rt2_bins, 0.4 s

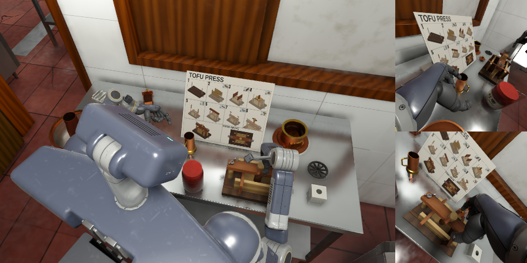R 500 -154 245, 0 0 -100, 86 52 0, 41, tips 15 8 124, 15 85 125, 6 43 74, -10 41 66, -22 39 60. L 469 309 202, -23 -73 -65, -96 30 0, 41, tips 15 -8 125, 15 -85 126, 6 -44 74, -10 -40 66, -22 -39 60. Base. Camera -107 -258 1179, 51 34 -79, 53 -85 -2

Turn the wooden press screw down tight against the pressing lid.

1 128 128 128 128 128 128 146 128 128 128 128 128 128 128 128 128 128 128 128 128 128 128 128 128 128 128 128 128 146 128 128 128 128 128 128 128 128 128 128 128 128 128 128 128 128 128 128
